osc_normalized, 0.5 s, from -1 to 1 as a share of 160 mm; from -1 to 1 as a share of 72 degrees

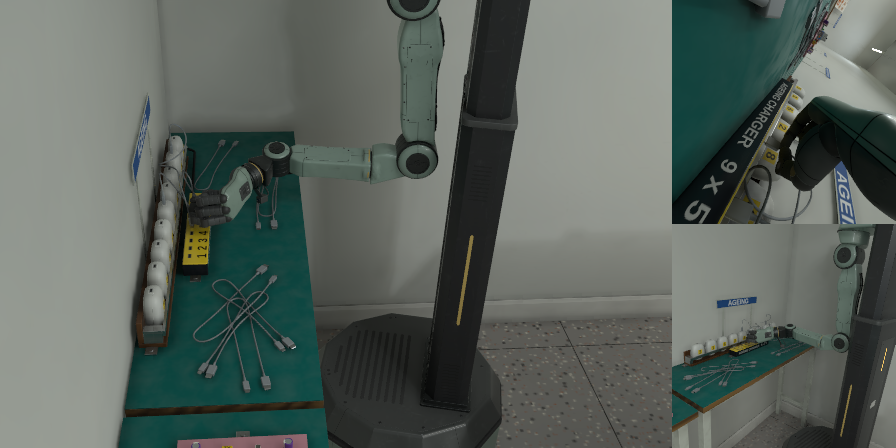R 544 228 73, 93 31 -18, -31 95 -1, 0, tips 21 47 129, 25 64 131, 9 54 76, -13 52 68. Base. Camera -9 1732 1114, 11 -82 -56, -99 -16 4

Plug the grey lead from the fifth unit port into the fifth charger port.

[-0.016, -0.011, -0.048, 0.000, 0.000, 0.000, 1.00, 0.010, 0.060, -0.040, 0.015, -0.054, -0.042, 0.000, 0.000, 0.000, 0.000, 0.000, 0.000, 0.000, 0.000, 0.000]
